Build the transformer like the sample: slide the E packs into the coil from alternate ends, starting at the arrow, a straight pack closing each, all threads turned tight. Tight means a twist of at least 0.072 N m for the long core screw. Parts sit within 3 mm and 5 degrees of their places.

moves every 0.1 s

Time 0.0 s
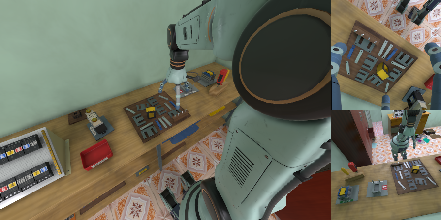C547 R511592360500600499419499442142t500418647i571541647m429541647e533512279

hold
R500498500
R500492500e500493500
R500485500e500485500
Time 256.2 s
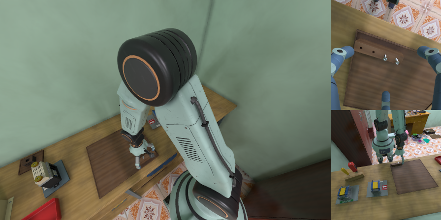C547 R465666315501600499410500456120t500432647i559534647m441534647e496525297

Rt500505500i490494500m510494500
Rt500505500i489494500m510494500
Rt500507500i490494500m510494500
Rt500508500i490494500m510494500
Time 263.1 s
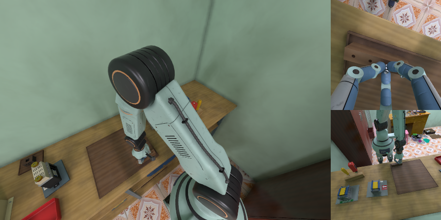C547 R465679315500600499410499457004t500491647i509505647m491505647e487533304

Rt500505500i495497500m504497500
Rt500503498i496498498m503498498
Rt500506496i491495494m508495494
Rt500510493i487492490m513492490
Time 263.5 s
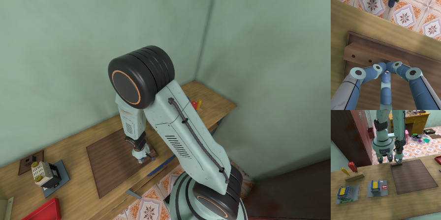C547 R465679315500600499410499457000t500493647i507504647m492504647e487533304

Rt500511494i487492491m514492491
Rt500510494m513493492
Rt500509495i487493492
R500499500
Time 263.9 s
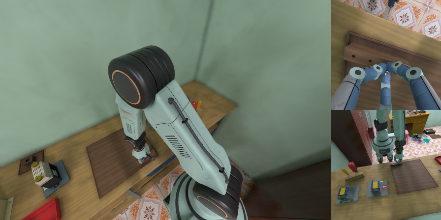C547 R465679315500600499410499457000t500494646i507503646m493504646e487533304

R500495500m513494492
R500488500
R500475500
R500464501
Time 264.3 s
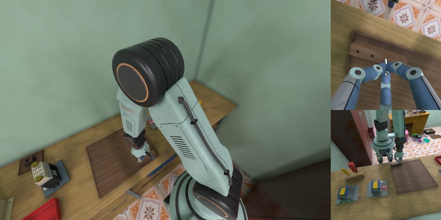C547 R466671315500600499410499457000t500494646i507503646m493504646e492529301

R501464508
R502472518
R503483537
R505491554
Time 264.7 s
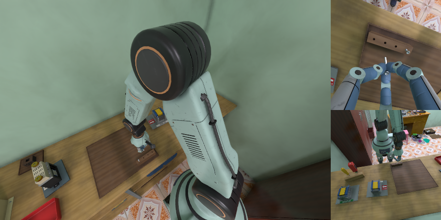C547 R466660326499600499410499457000t500494646i507503646m493504646e501523299

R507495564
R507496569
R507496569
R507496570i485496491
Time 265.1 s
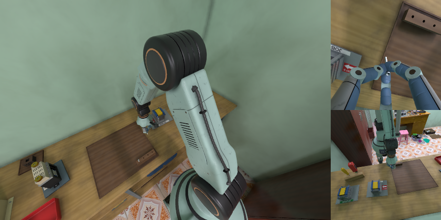C547 R469658355499600498410498457000t500497645i506500645m495504645e503528311

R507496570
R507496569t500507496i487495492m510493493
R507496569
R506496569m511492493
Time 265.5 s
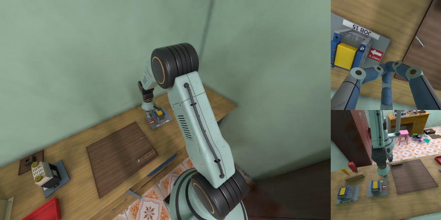C547 R472656385499600498410498457000t500496645i508502646m494505645e504538325

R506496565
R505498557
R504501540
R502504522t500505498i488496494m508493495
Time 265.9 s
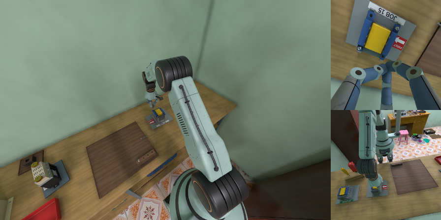C547 R474656406499600498410498457000t500496645i508502646m494505646e505550337

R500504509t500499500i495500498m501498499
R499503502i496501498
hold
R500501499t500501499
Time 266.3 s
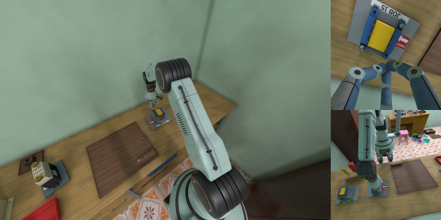C547 R474657408499600499410499457000t500494645i509503647m493505646e505553339

Ri495500498
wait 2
Rt500491504i505505503m493503503
Rt500471508i522515507m477513507
Rt500441506i543526506m456525506
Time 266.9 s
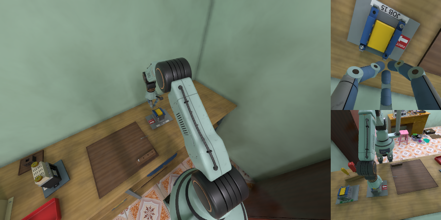C547 R474657407499600499410499457018t500483650i515509650m486509649e505552339

Rt500442500i552530499m447531499
Rt500460495i542524494m461522496
Rt500477494i526515493m474514493
Rt500488496i511506495m488506495
